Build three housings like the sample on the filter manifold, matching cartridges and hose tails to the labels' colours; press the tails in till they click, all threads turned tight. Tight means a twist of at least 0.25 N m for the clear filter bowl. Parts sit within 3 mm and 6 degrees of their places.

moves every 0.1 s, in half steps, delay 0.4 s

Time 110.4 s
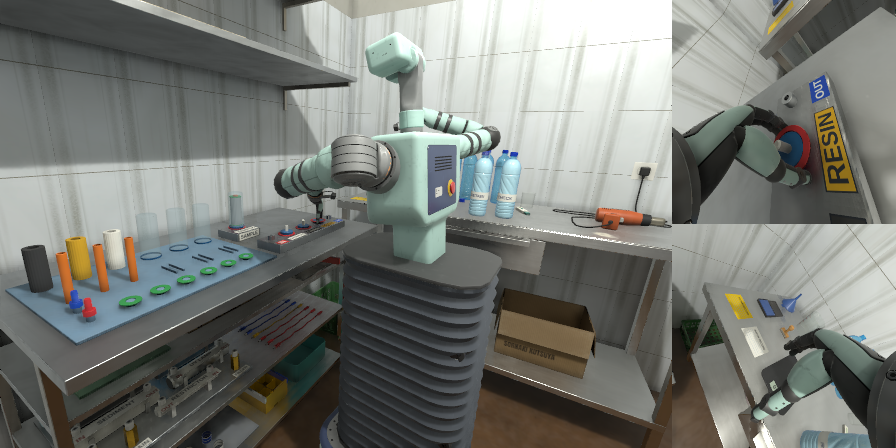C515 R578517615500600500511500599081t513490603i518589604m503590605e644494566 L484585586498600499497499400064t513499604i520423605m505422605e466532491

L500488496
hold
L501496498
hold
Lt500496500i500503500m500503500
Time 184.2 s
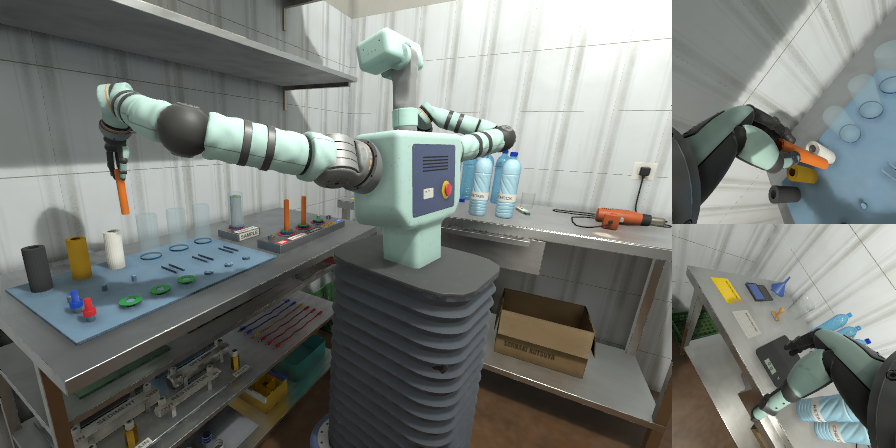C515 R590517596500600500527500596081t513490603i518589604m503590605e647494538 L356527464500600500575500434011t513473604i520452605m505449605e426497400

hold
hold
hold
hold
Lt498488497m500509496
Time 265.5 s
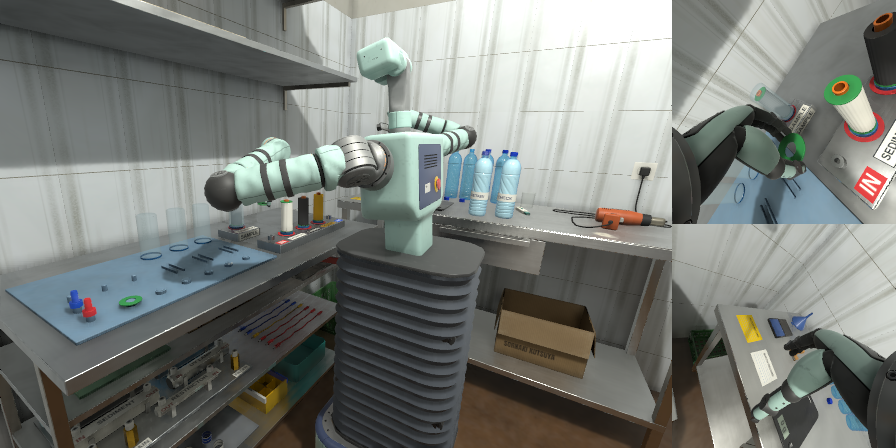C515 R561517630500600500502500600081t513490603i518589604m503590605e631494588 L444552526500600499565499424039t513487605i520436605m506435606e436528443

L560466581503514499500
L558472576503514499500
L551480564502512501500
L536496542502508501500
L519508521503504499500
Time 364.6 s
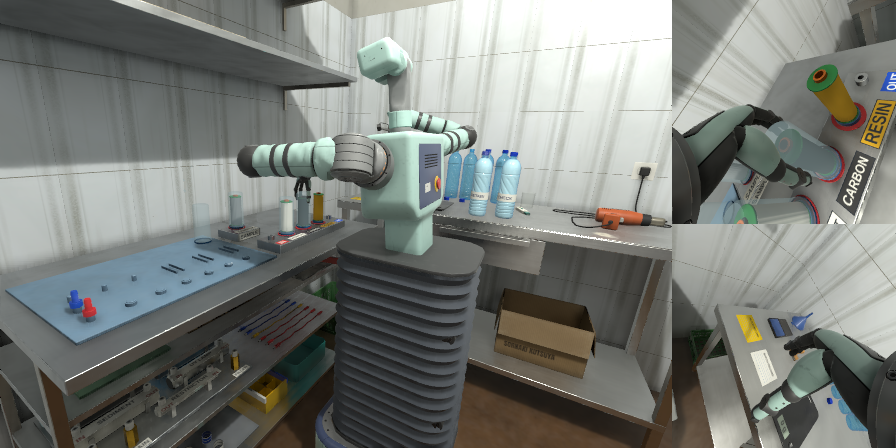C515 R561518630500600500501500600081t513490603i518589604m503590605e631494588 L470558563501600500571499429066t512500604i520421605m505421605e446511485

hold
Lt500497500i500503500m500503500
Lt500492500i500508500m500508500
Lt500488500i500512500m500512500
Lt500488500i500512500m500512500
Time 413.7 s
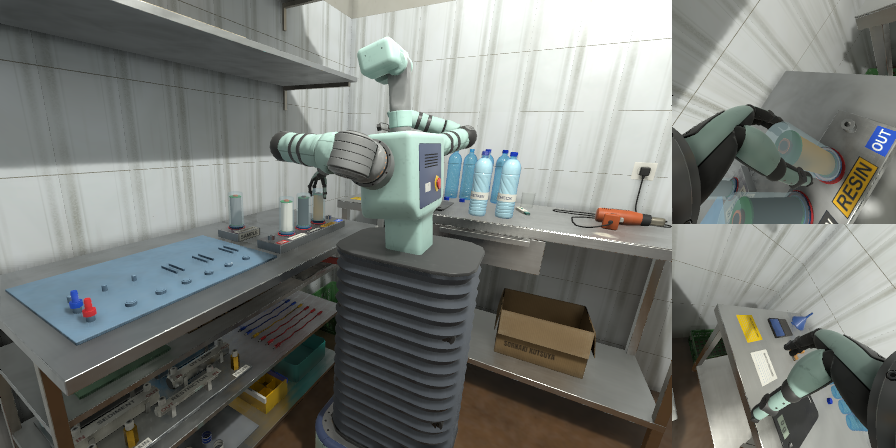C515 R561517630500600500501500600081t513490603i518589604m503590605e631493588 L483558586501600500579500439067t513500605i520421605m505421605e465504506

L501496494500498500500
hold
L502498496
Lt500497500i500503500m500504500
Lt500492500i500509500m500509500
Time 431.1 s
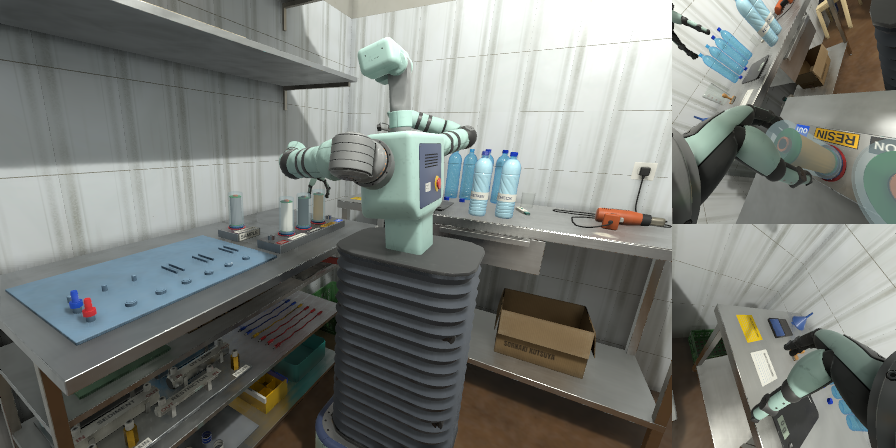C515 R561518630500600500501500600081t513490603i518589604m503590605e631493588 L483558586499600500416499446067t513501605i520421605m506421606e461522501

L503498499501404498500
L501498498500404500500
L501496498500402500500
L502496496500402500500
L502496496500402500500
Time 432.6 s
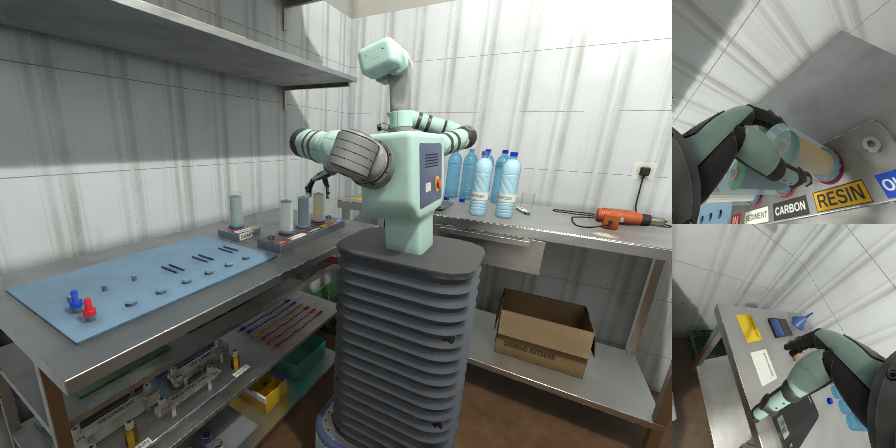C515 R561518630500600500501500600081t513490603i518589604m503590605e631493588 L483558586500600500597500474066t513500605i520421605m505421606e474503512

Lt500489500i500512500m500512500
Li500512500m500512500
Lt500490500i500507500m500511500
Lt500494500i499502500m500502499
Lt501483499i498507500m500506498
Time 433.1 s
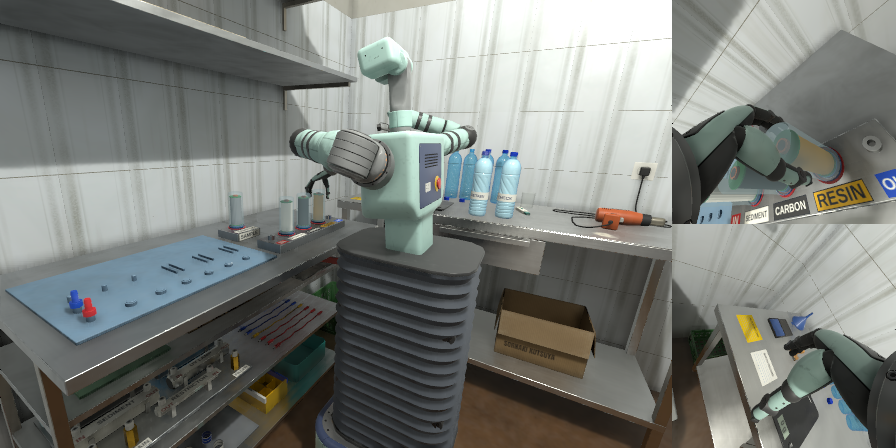C515 R561518630500600500501500600081t513490603i518589604m503590605e631493588 L483558586500600500597500474060t513498605i520425605m505424606e475503512

Lt501472496i498512499m500511497
Lm500512497
L500496496500504500500t501472495i499515498m500514497
L500496496500510500500m500515497e496492498
L500496496500536500500e474486484
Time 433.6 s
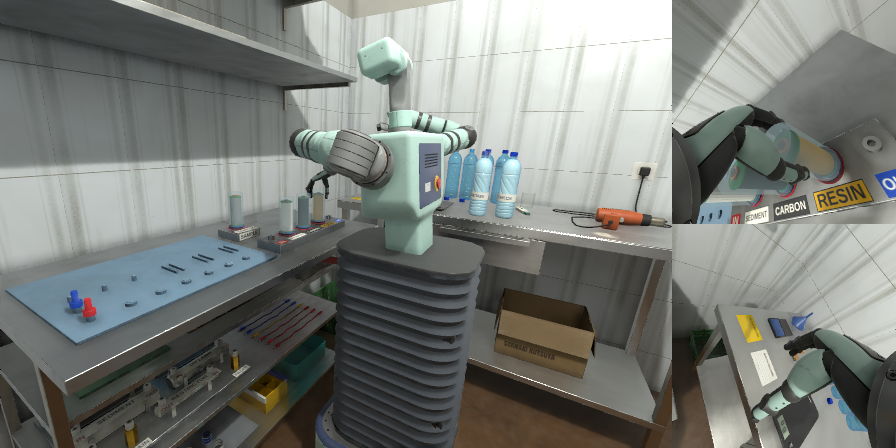C515 R561518630500600500501500600081t513490603i518589604m503590605e631493588 L483558586500600500597500474051t513493605i520430606m505429605e475503512

L500496496500570500500
L500496496501590498500
L500498496501594498500
L499498497500596500500
L499496497502596501500
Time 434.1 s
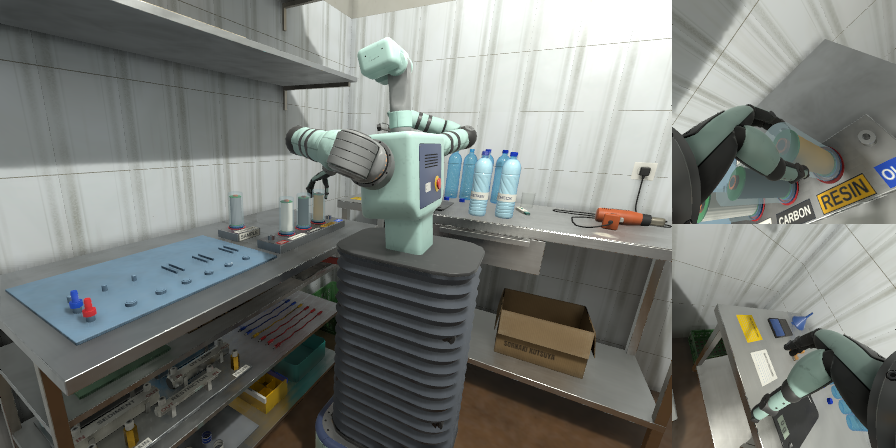C515 R561518630500600500501500600081t513490603i518589604m503590605e631494588 L483558586500600500585500448050t513493605i521430606m505429605e468502508

L500496496503596499500
L499498497501596498500
L497498497500594500500
L497496497500594500500
L497498497500594500500
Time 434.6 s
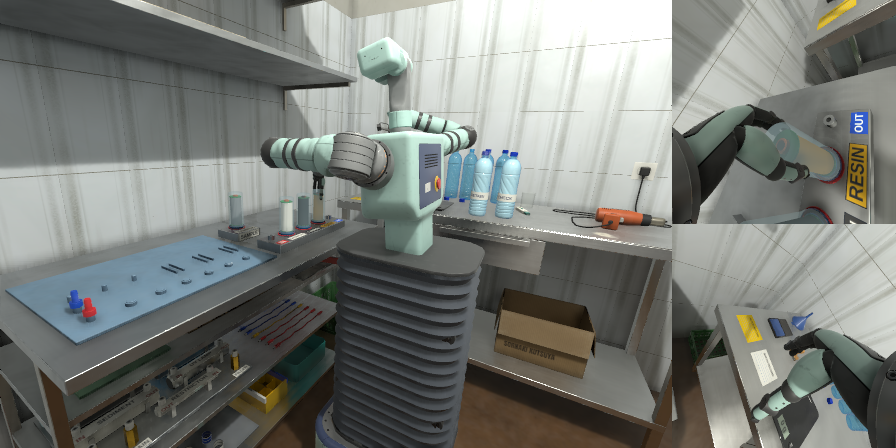C515 R561517630500600500501500600081t513490603i518589604m503590605e631494588 L484558585500600500512500401050t514493605i521430606m505429605e453513495

L497498497501596498500
L498498499501594498500
L499498497500592500500t498473495
L499498497500568500500e580462561
L499498497500530500500
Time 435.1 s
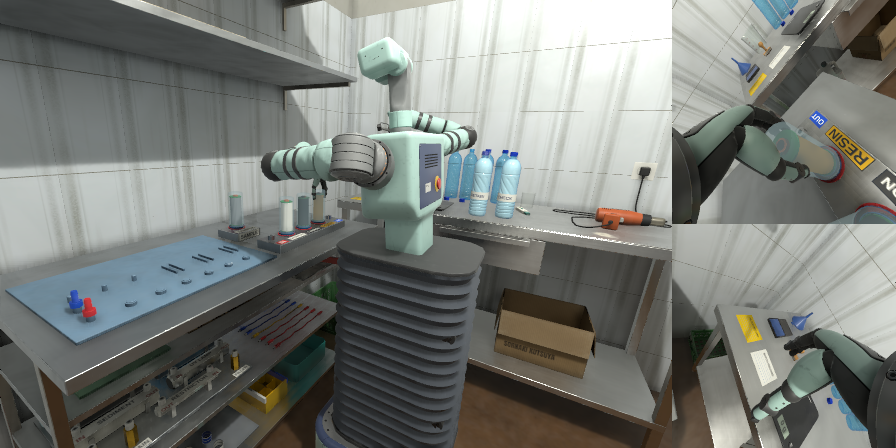C515 R561517630500600500502500600081t513490603i518589604m503590605e631494588 L483558585500600499430499428050t515492605i521430605m505429605e458521499

hold
hold
L499498497500500500500
hold
hold
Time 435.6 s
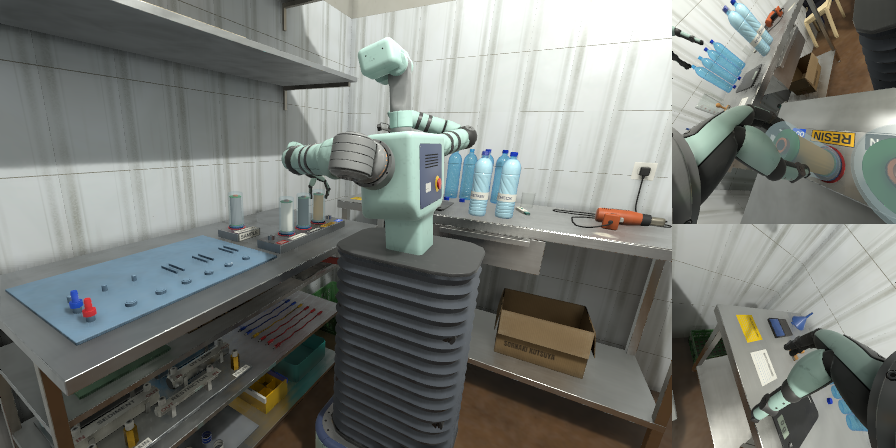C515 R561517630500600500501500600081t513490603i518589604m503590605e631494588 L483559586500600500405500469050t515492605i521430605m506429605e471516509

hold
Lt497473495m500514497
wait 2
Le509512504
Lt498486499i499508500m500507499
L499498497500502500500t501500500i499500500m500501500
Lt500501500i500499500m500499500
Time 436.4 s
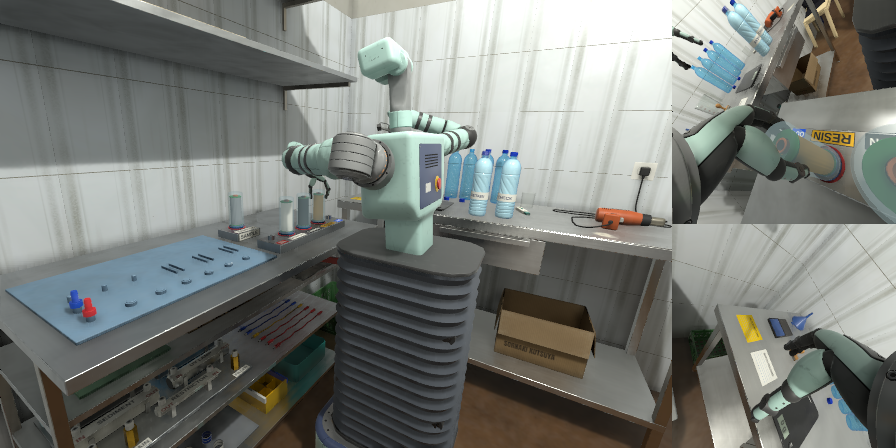C515 R561517630500600500501500600081t513490603i518589604m503590605e631494588 L483559586500600500405500469050t514492605i521430605m506429605e471516510

Lt500502500i500499500m500499500
L500496496500498500500t499502500i500498500m500498500
Lt499502500i500498500m500498500
L499498497500480500500t499506500i499493500m500493500
L501498498500444500500t499505500m499495500
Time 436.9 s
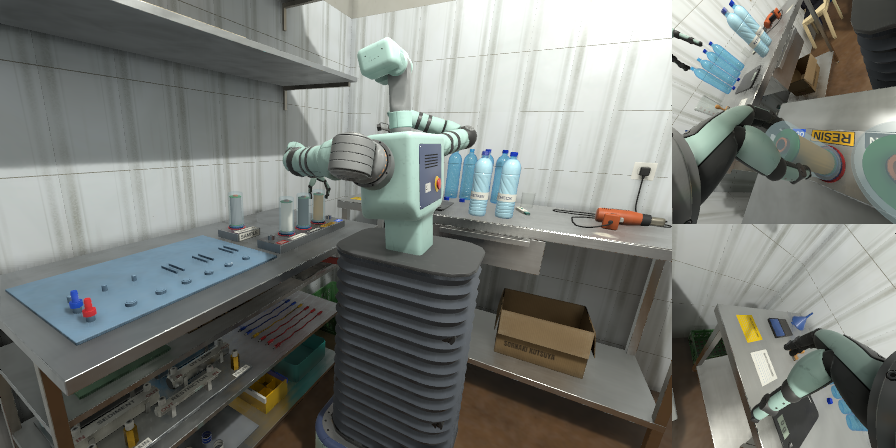C515 R561518630500600500501500600081t513490603i518589604m503590605e631494588 L483559586500600500405500470055t515495605i521428606m506427606e472518510

L501496494500418500500t499503500i499496500
L501496492501408498500i499500500
L502496495501404498500t499500500
L503496497501404498500e469480471
L504496500501404498500
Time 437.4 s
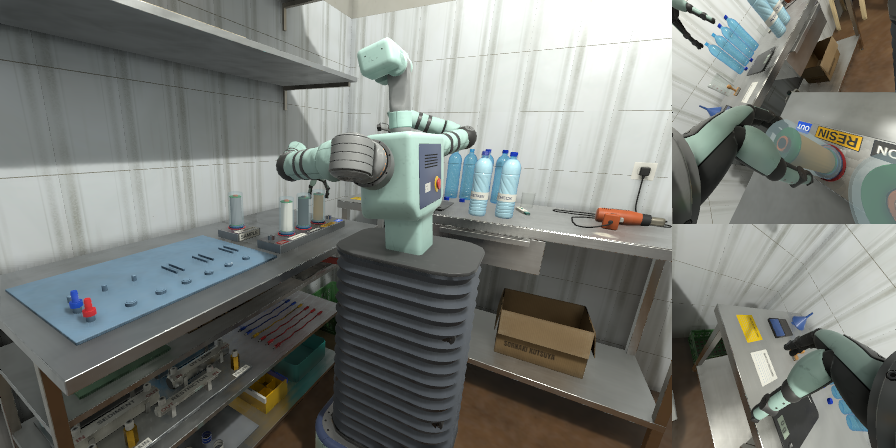C515 R561518630500600500501500600081t513490603i518589604m503590605e631494588 L483559586499600499422499437067t514500605i520421606m505421606e461522501

L503496499500404500500
L501496498500404500500
L501496498502404501500
L501496498500402500500
L501496498500402500500
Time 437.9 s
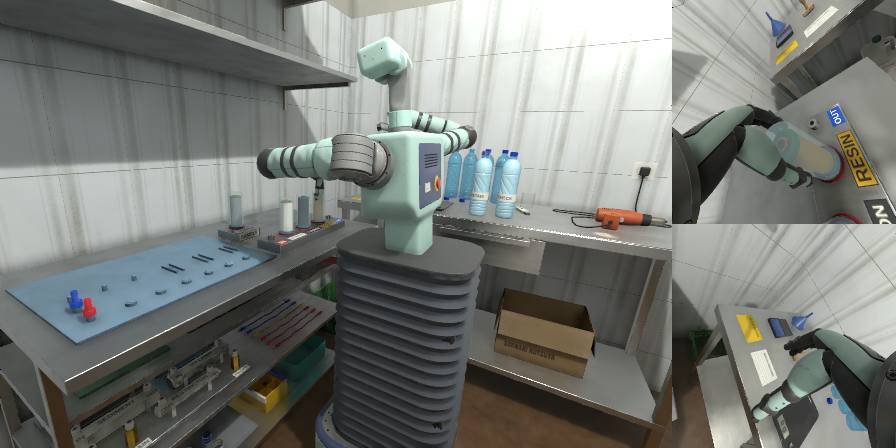C515 R561517630500600500501500600081t513490603i518589604m503590605e631494588 L483559585500600499502499400067t513500605i520421606m505421606e453516495

L502496496500402500500
L502496496500402500500
L502496496500418500500e574474546
L502496496499456502500
hold
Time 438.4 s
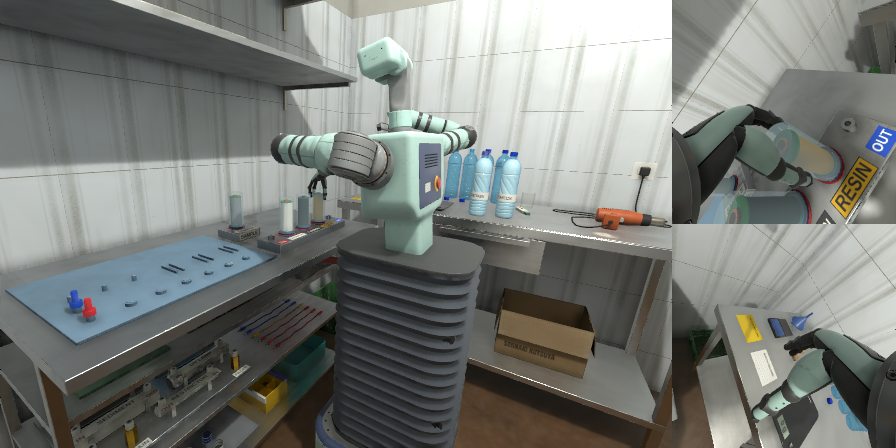C515 R561517630500600500501500600081t513490603i518589604m503590605e631494588 L483559586501600500580500440067t513500605i520421606m505421606e465506506

L500496496500498500500
hold
hold
Lt500497500i500503500m500504500
Lt500492500i500508500m500510500
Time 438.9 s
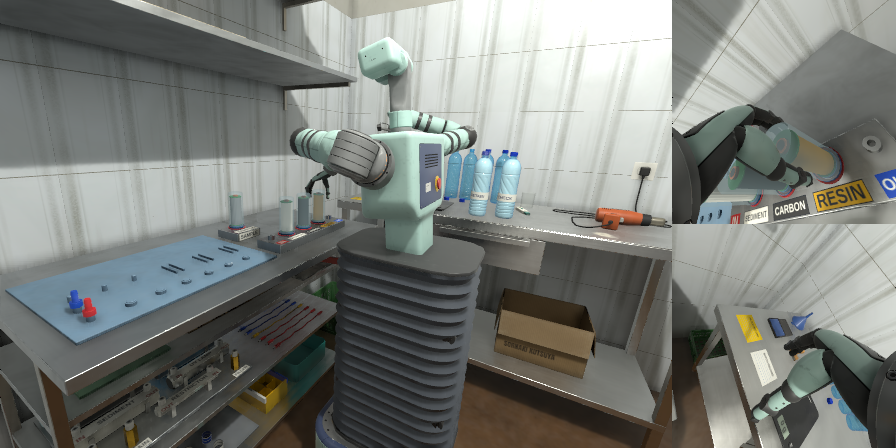C515 R561517630500600500501500600081t513490603i518589604m503590605e631494588 L483558586500600500597500475067t513500605i520422606m505421606e475502512

Lt500490500i500510500m500512500
Lt500490500i500510500m500512500
Lt499500500i500499500m500501500
Lt500489499i500503499m500505498
Lt501477497i499508499m500510497
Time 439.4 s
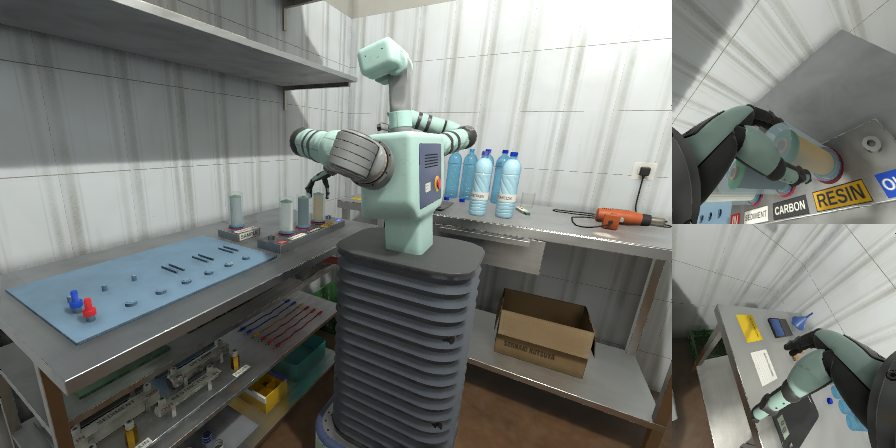C515 R561518630500600500501500600081t513490603i518589604m503590605e631494588 L483558586500600500597500475054t513495605i520428606m505428606e475502512

Lt501472496i499512499m500513497
L502496496500502500500
L500496496500508500500t502472494i499515498m500517496e498492499
L499496497500524500500e485484489
L501498498500560500500
L502498496500588500500
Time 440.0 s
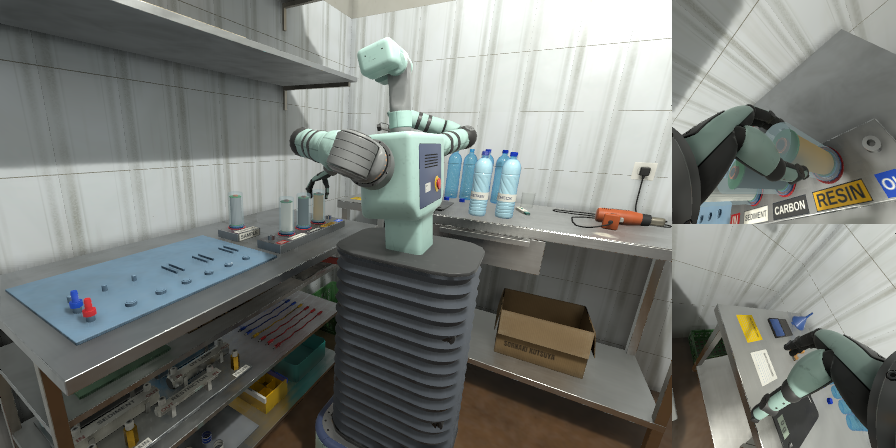C515 R561517630500600500501500600081t513490603i518589604m503590605e631494588 L483559586500600500597500474051t513493605i520429605m505429605e475502512

L500496496501598498500e427530448
L500496496501600498500
L502498496500600500500
L502496496500598500500
L500496496501598498500
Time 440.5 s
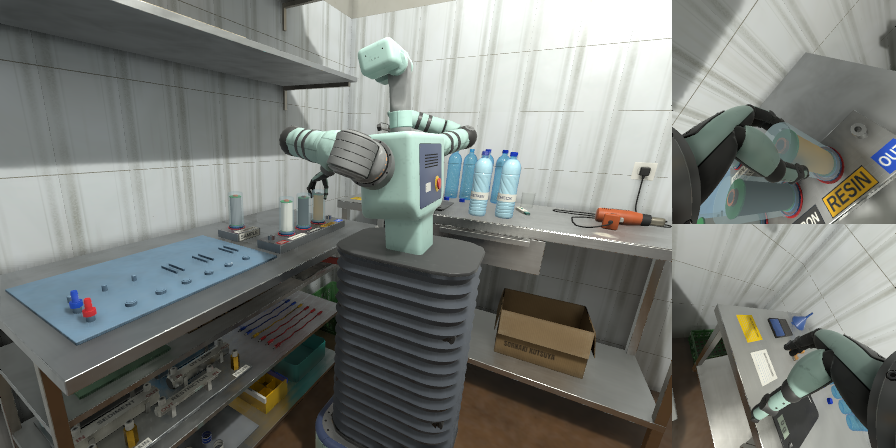C515 R561517630500600500501500600081t513490603i518589604m503590605e631494588 L483559586500600500572500431051t514493604i521430605m505430605e461504503

L499498497501600498500
L499496497500600500500
L499496497501590498500
L499498497501568498500t498472495i498514499
L500498496501550498500
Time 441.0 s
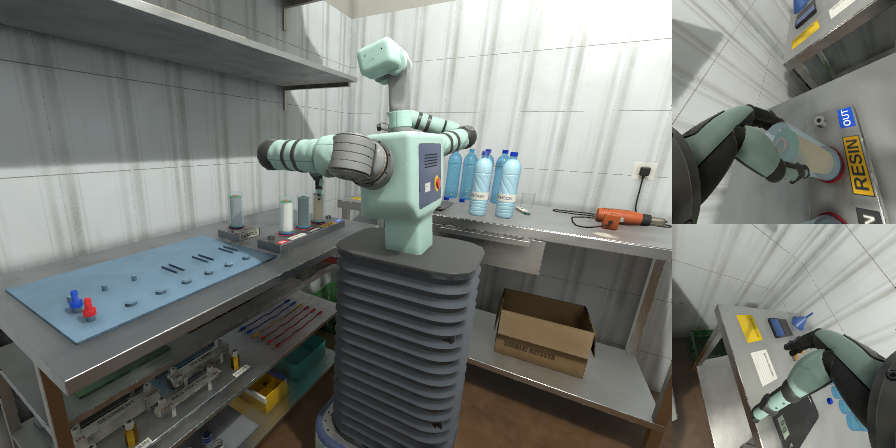C515 R561518630500600500501500600081t513490603i518589604m503590605e631494588 L483559586500600499486499401051t515493604i521430605m505430605e453515494

L500496496500542500500
L499498497500542500500
L500498496498542499500
L500498496497542501500
L502498496499542502500t494473495i499515498e550472541
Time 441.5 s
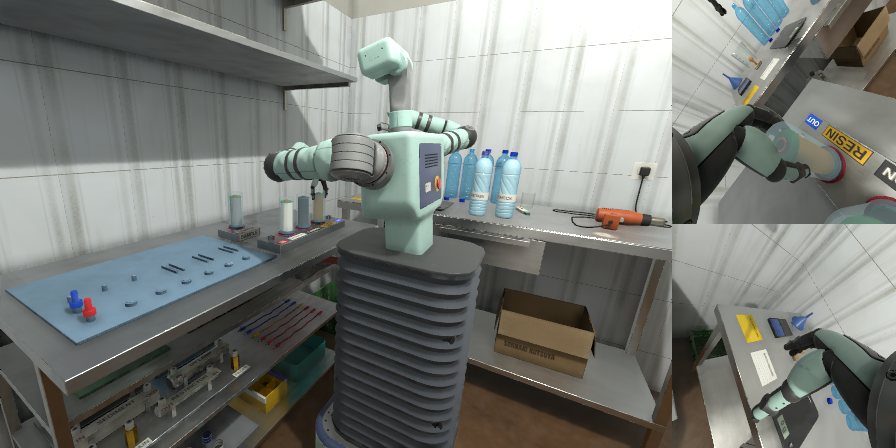C515 R561517630500600500501500600081t513490603i518589604m503590605e631494588 L483559586500600501427501431051t516493604i520429605m505430605e459521499

L502498495500536500500
L501496494500522500500t489473494
Lt487472494
L501496494500496500500t485472494m503515496
hold
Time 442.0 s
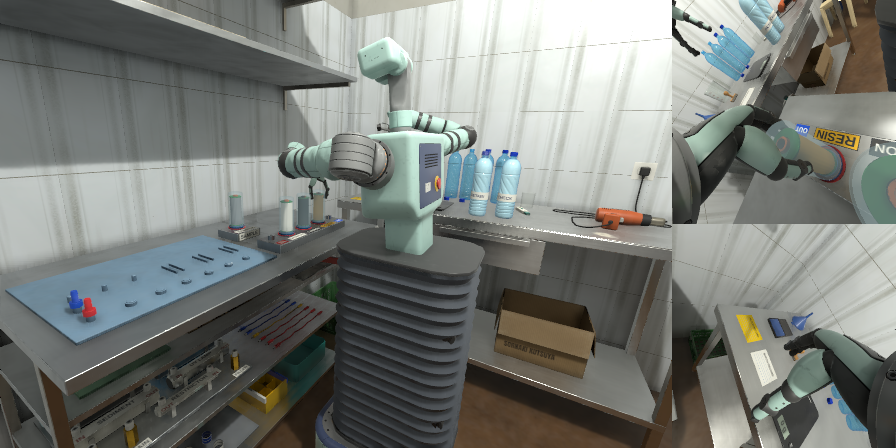C515 R561518630500600500501500600081t513490603i518589604m503590605e631494588 L483559586500600500407500463050t521492604i519429605m503431605e470517509

Lt484472494
hold
Lt483472494
Lt492485499i500508500m501508499
L500498496500506500500t499498500i500501500m500501500
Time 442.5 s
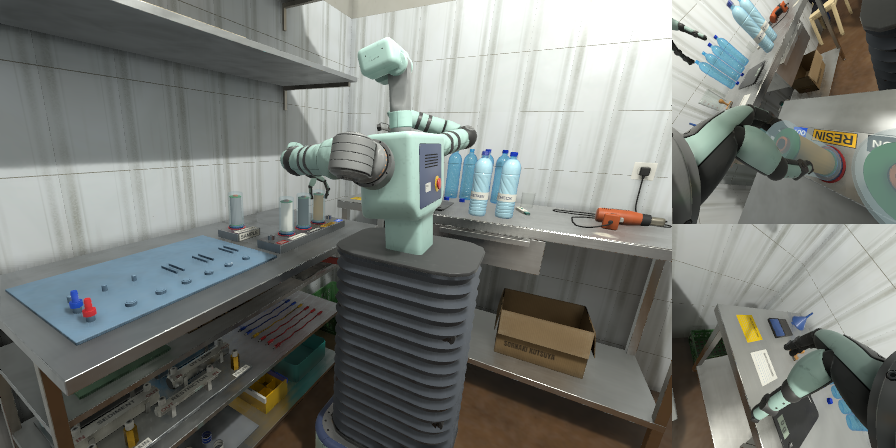C515 R561517630500600500501500600081t513490603i518589604m503590605e631494588 L483559586500600500407500464050t520492604i519429605m504431605e470517508

Lt501500500i500499500m500499500
Lt500501500i500499500m500499500e505492502
L502496495t499502500i500498500m500498500
Lt499502500i500498500m500498500
Lt497509500i500492500m501492500
Lt495508500m501492500
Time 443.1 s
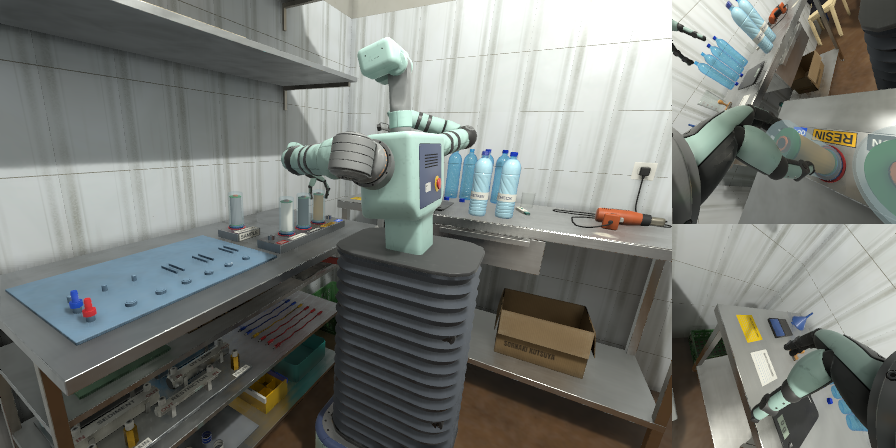C515 R561518630500600500501500600081t513490603i518589604m503590605e631494588 L483559586500600499406500466054t521494605i519427605m504429605e470516509

L502488495t494505500i501496500m501495500
L502468496t495501500i501500500
L500452496502498501500
L501444494t498499500
L494446484501496498500
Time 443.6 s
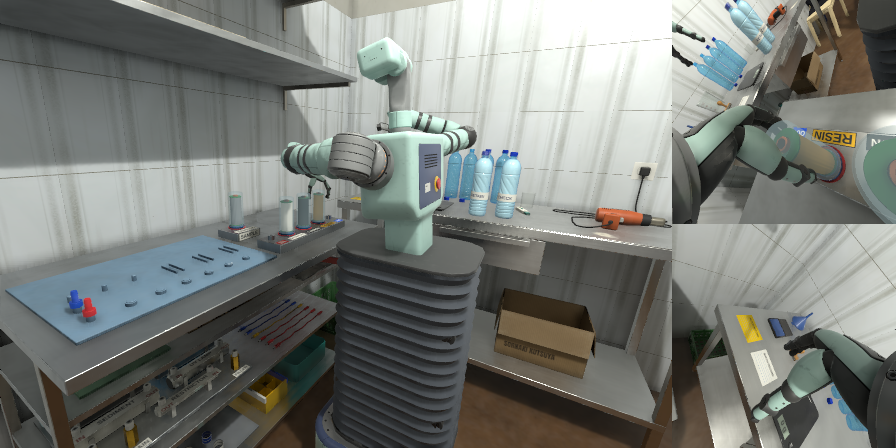C515 R561517630500600500501500600081t513490603i518589604m503590605e631494588 L483558586500600499406500467070t517502605i519419605m505420605e470515509

L483456469501488498500
L468472449500478500500
L456486431500470500500
L449496417499466497500
L449500412499464497500
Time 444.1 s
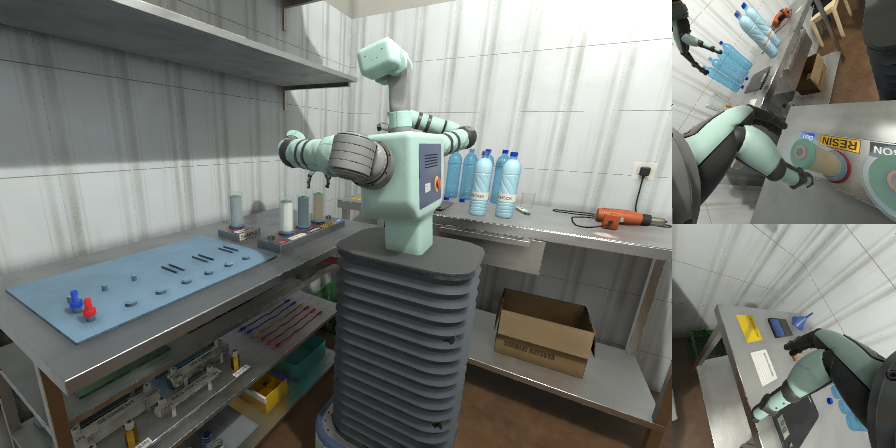C515 R561518630500600500501500600081t513490603i518589604m503590605e631494588 L482545583500600500408500462068t513501605i520420605m505421605e463510504

L448500414498464499500
L447500416498464499500
L447502416498464499500
L446502415498464499500
L446502415498464499500e479488394
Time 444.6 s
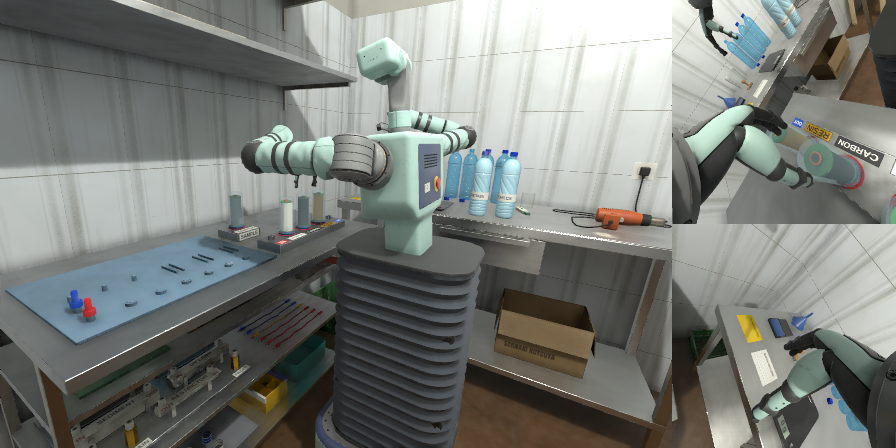C515 R561517630500600500501500600081t513490603i518589604m503590605e631494588 L468544562500600501424501435068t513501605i520420605m505421605e442513478

L447500416498464499500
L447500416500464500500
L447502416500464500500
L448504414498464499500
L449506412498464499500
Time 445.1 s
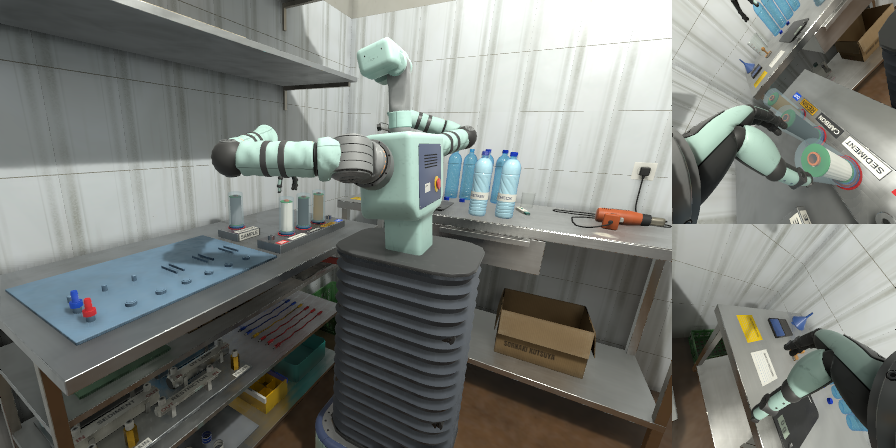C515 R561517630500600500501500600081t513490603i518589604m503590605e631494588 L454545540500600500451500413068t513501605i520420605m505421605e434511448

L449508412498464499500
L448512409498464499500
L449516408499464502500
L451516408499464502500
L451516408498464499500
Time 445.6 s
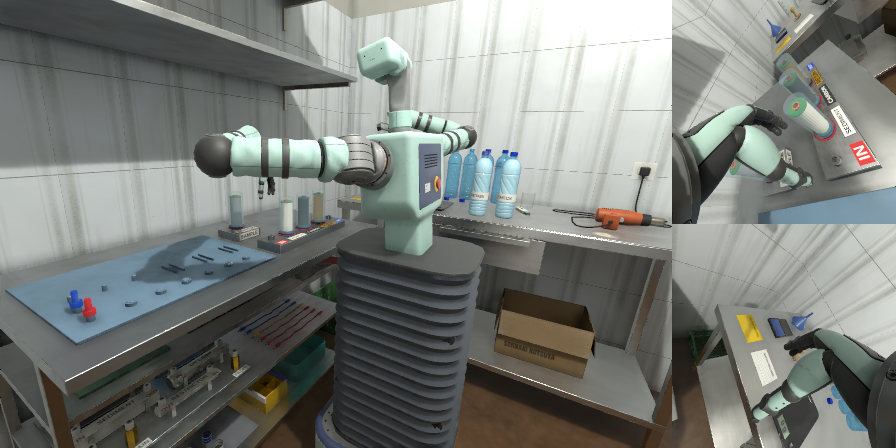C515 R561517630500600500501500600081t513490603i518589604m503590605e631494588 L439547516501600500484500401068t513501605i520420605m505421605e438508421

L448516409498464499500
L448516409500464500500
L451516408499464502500
L451514408499464502500
L451514408500462500500
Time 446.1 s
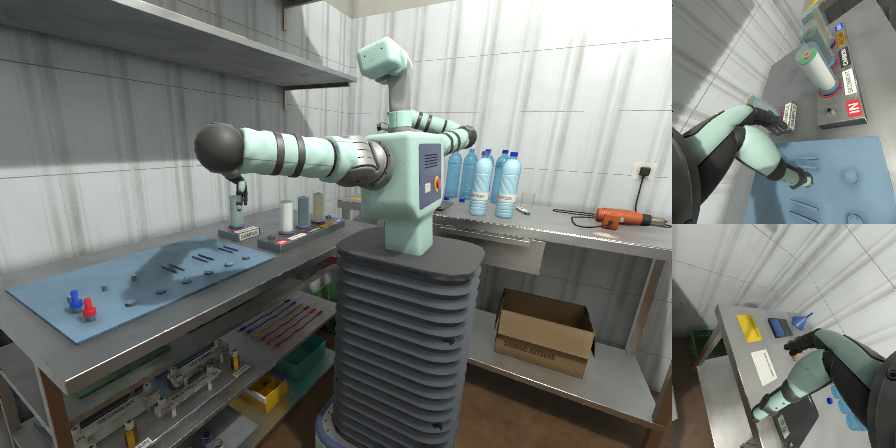C515 R561517630500600500501500600081t513490603i518589604m503590605e631494588 L425552491501600500519500402068t513501605i520420605m505421605e450503399

L451516408498462499500
L452516411497464501500
L454516412499464502500
L458516412500464500500
L458514412500464500500
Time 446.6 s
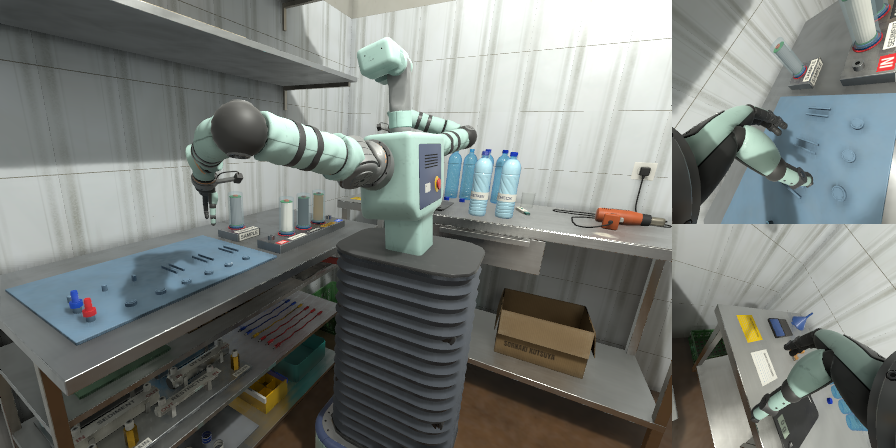C515 R561517630500600500501500600081t513490603i518589604m503590605e631494588 L411557466501600501552500415068t513501605i520420605m505421605e462494388

L458514412499464502500
L458514412497464501500
L460514412498462499500
L460514412499462502500
L458514412499464502500
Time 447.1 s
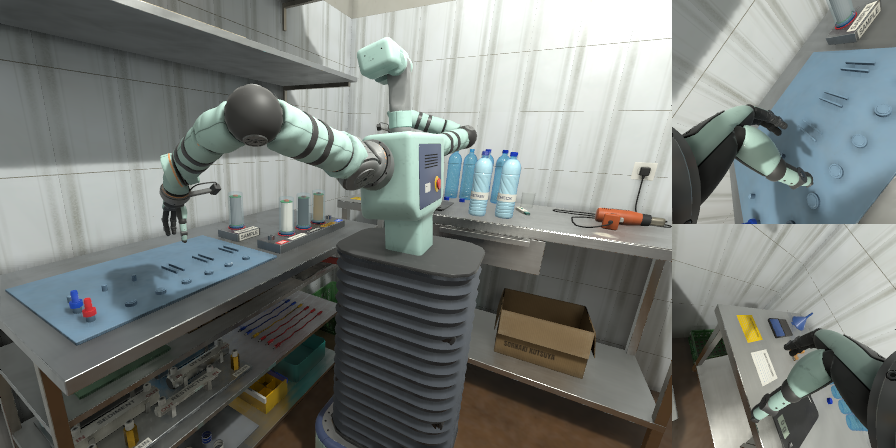C515 R561517630500600500501500600081t513490603i518589604m503590605e631494588 L398562442500600501578500437068t513501605i520420605m505421605e468490385

L458516412500464500500
L458516412499462502500
L459516414497464501500
L461518420500466500500
L468522434499472502500
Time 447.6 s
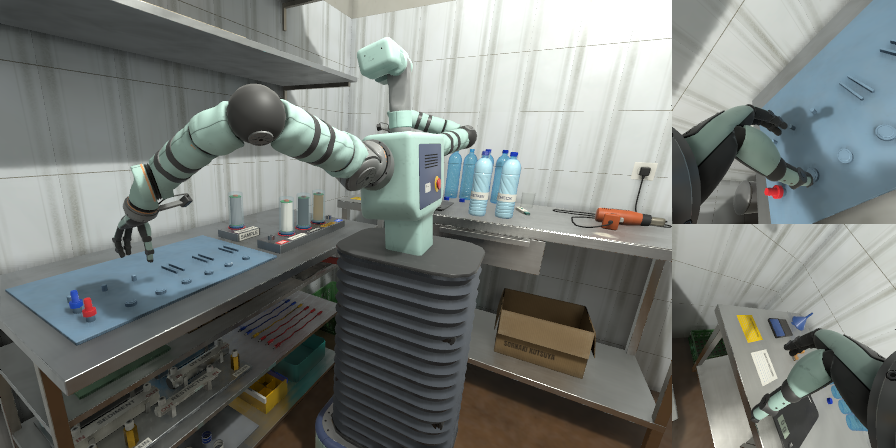C515 R561517630500600500501500600081t513490603i518589604m503590605e631494588 L386567418501600501595500468068t513501605i520420605m505421605e469491384

L480526456497482501500
L490520478499490502500
L497508492499496502500
hold
hold
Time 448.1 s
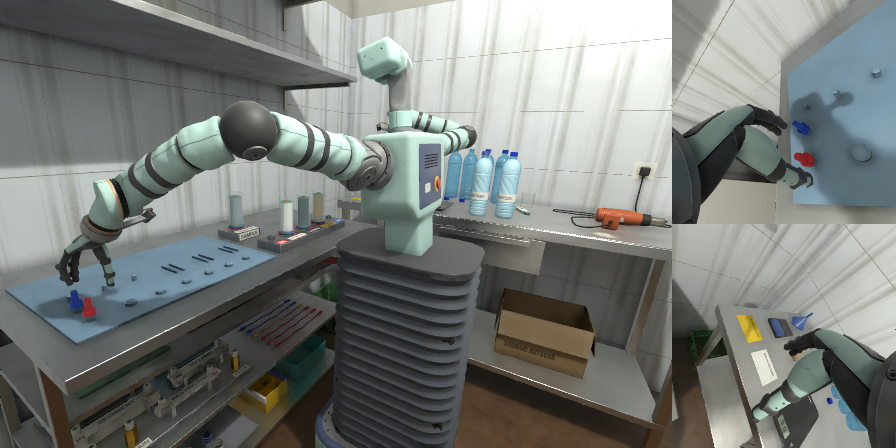C515 R561517630500600500501500600081t513490603i518589604m503590605e631494588 L377574398500600500600500495068t513501605i520420605m505421605e465497385

L502496501500500500500
hold
Lt500496500i500505500m500505500
L503498499t500490500i500510500m500510500
L503500499t500489500i500511500m500512500
L502502501t499489500i500511500m500511500
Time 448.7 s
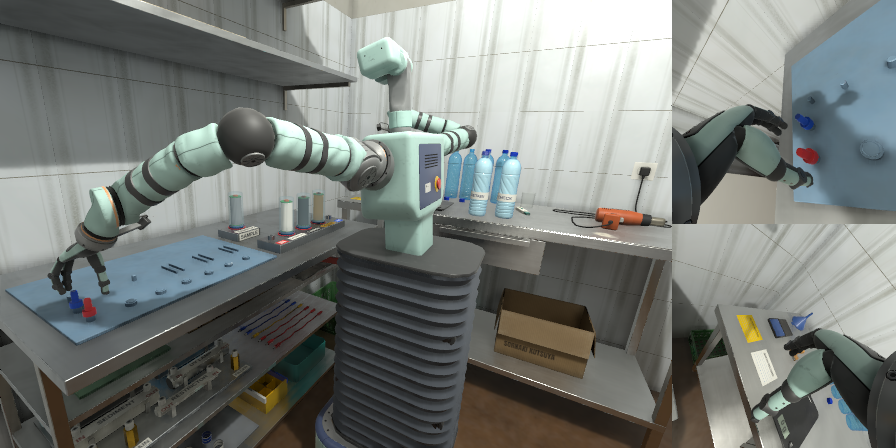C515 R561517630500600500501500600081t513490603i518589604m503590605e631494588 L376576397500600500600500497068t513501605i520420605m505421605e464499385

Lt499492500i500505500m500505500
L504500500t500497500i500505500m500504500
L504502500t500497500
L502502501t500496499i500504499m500504499
L502504501t500499500i500501500m500501500
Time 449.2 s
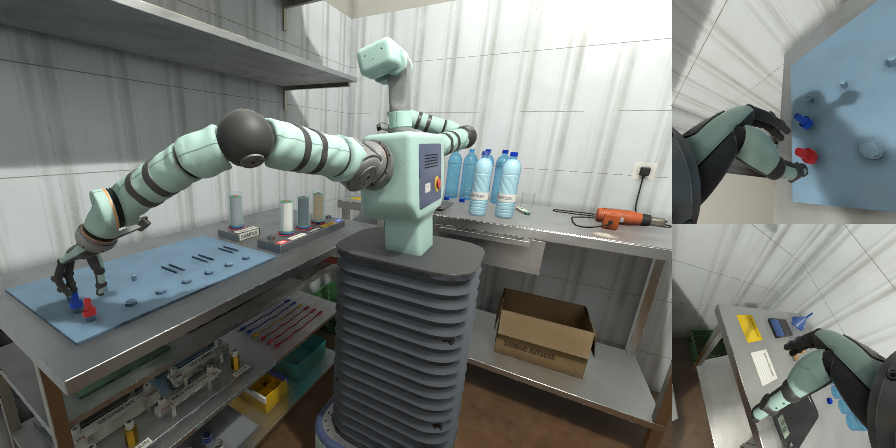C515 R561517630500600500501500600081t513490603i518589604m503590605e631494588 L376576397500600500600500497041t513488605i520434605m505434606e464499385

L503508499
L503520499t500501500
L503534499e488514508
L503538499
L502530501
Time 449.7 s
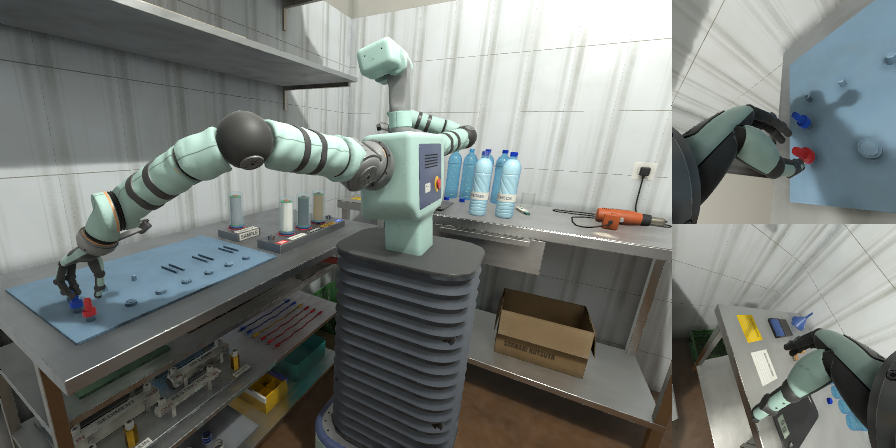C515 R561517630500600500501500600081t513490603i518589604m503590605e631494588 L376579398500600500600500497036t513485605i520437605m505437605e464500385

L503518499
L503506499
hold
hold
L502496501
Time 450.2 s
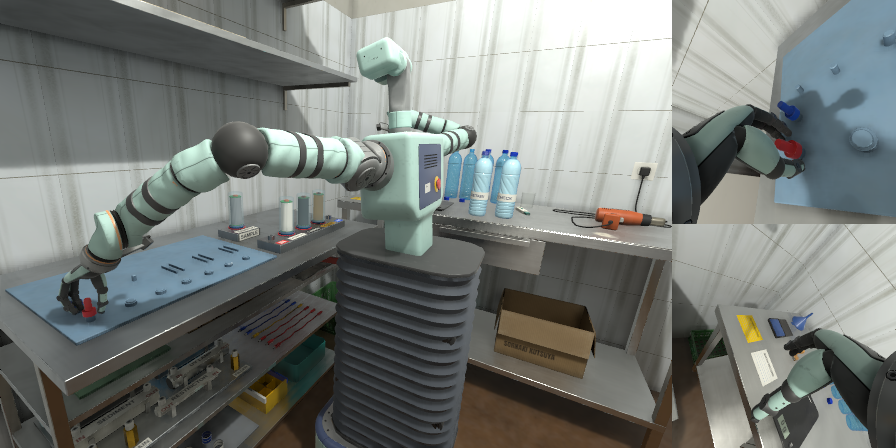C515 R560517630500600500501500600081t513490603i518589604m503590605e631494588 L376588398500600500600500497036t513485604i520437605m505437605e461504387

Lt500495500i500506500m500505500
Lt500489500i500511500m500511500
Lt500488500i500513500m500512500
Lt500490500i500506500m500506500
Lt500500499m500501499
Lt501495498i499503498m500503498
Lt501489496i499507497m500507497
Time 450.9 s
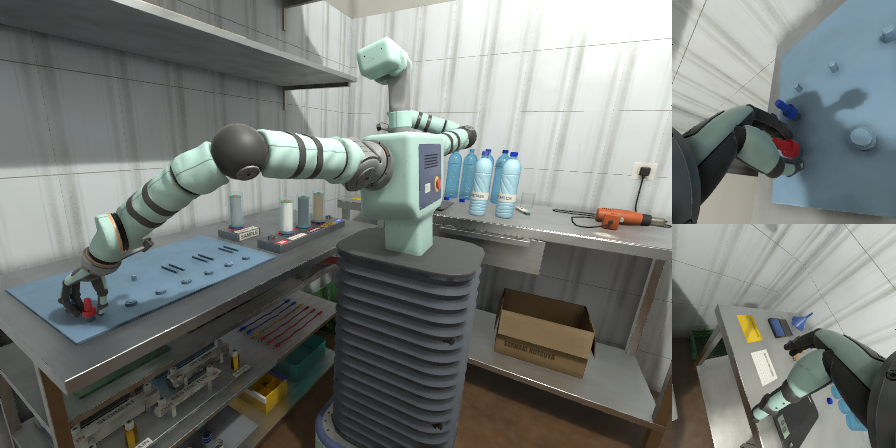C515 R561517630500600500501500600081t513490603i518589604m503590605e631494588 L376588398500600500600500497023t513479605i520444606m505444606e461505387

Lt502484495i499508497m500508497
hold
Lt501484495
Li498508498
hold
